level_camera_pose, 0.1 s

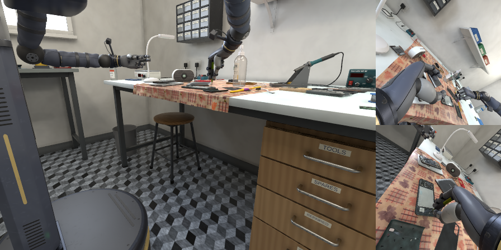R 112 40 882, -9 98 15, -45 -17 88, 3, tips 15 38 124, 24 57 126, 6 54 124, -10 43 56, -22 41 51. L -229 -49 1072, 85 0 -53, -53 0 -85, 35, tips 15 -22 124, 24 -72 125, 6 -72 125, -10 -40 66, -22 -39 59. Base. Camera 856, 0 29 96, 100 0 0
R528510470491598515455483588003t500500500i500500500m500500500r500500500l500500500 L443488518585500447447500415035t500500500i500500500m500500500r500500500l500500500 B500500500

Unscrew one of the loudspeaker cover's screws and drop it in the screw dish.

R528512470490599513449483584000t501511496i498492497m501498499l501500500 Ll500500499
